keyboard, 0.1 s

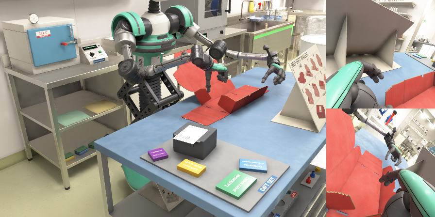R 231 448 1310, 17 97 15, 76 -23 62, 90, tips 15 -6 124, 24 99 126, 6 99 125, -10 40 66, -21 39 59. L 535 497 1479, -63 54 -56, -55 19 81, 57, tips 15 -10 125, 23 -83 126, 6 -82 125, -10 -40 66, -21 -39 60. Base. Camera 1424, -1 39 92, 100 3 0

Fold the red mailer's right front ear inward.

R> d18 f8 w10 k2 q1 j2 x1 L> d9 f12 s12 i4 q3 l1 z3
